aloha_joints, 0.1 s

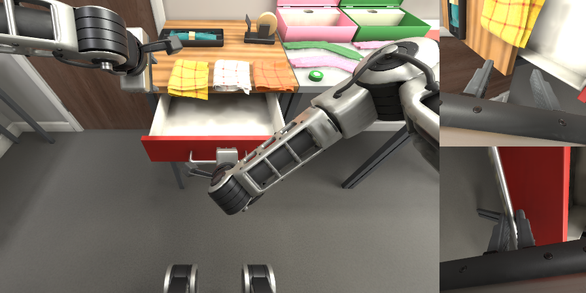R joints 85 6 -130 112 -157 83 41, 420 -14 712, 75 2 -66, 66 1 75, 12. L joints 113 41 -120 113 -127 60 -2, 548 165 903, 71 1 -71, -71 -1 -71, 56. Torso joints 305. Base. Head 0 52. Camera 115 0 1171, 62 0 -79, 0 -100 0
[1.974, 0.715, -2.090, 1.974, -2.223, 1.047, -0.036, 0.51, 1.480, 0.104, -2.262, 1.950, -2.734, 1.443, 0.710, 0.11, 0.305, 0.000, 0.000, 0.000, 0.000, 0.908]

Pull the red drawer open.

[1.974, 0.715, -2.090, 1.975, -2.223, 1.047, -0.036, 0.51, 1.476, 0.101, -2.261, 1.966, -2.733, 1.461, 0.718, 0.05, 0.305, 0.000, 0.000, 0.000, 0.000, 0.908]
